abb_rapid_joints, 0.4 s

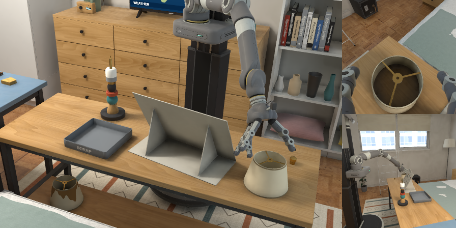R joints -59 76 -17 56 72 12 25, 611 706 156, 44 57 -69, 80 -61 1, 152, tips 0 -89 176, 30 125 157, 0 86 178, -30 122 159. Torso joints 830. Base. Camera 1821 1106 940, -72 -51 -47, -59 81 3
MoveAbsJ [-59.0,75.5,-16.8,56.2,72.5,12.0,24.8], vmax, fine, tool0;
g_MoveTo 151.6;
Set_thumb [0.0,-88.6,176.0];
Set_index [30.3,124.8,156.9];
Set_middle [0.0,86.3,177.9];
Set_ring [-30.3,122.5,159.1];
Set_torso [830.4];
Set_base [0.0,0.0,0.0];

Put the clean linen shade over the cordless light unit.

MoveAbsJ [-57.6,76.9,-14.0,55.1,73.4,10.1,22.6], vmax, fine, tool0;
g_MoveTo 141.6;
Set_thumb [0.0,-83.1,178.0];
Set_index [30.3,123.3,158.0];
Set_middle [0.0,77.8,180.9];
Set_ring [-30.3,123.0,158.1];
Set_base [0.1,0.0,0.0];
